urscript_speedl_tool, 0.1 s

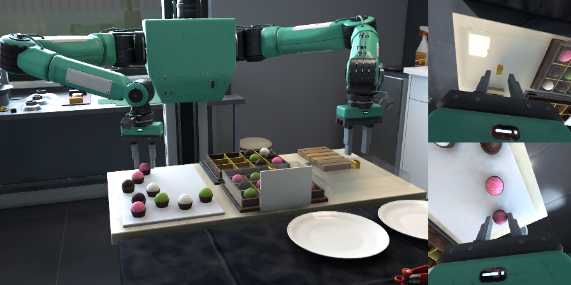R -210 406 1202, 0 100 0, -100 0 10, 36. L 377 350 1124, 0 100 0, -97 0 -25, 40. Base. Camera 1205, -1 28 96, 100 2 0

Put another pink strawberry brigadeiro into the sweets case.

speedl(in_tool([0.001, 0.003, -0.002, 0.00, 0.00, 0.00]), a=5) # right
rq_move(180) # right
speedl(in_tool([0.000, 0.000, 0.000, 0.00, 0.00, 0.00]), a=5) # left
rq_move(162) # left
set_base([0.000, 0.000, 0.00])
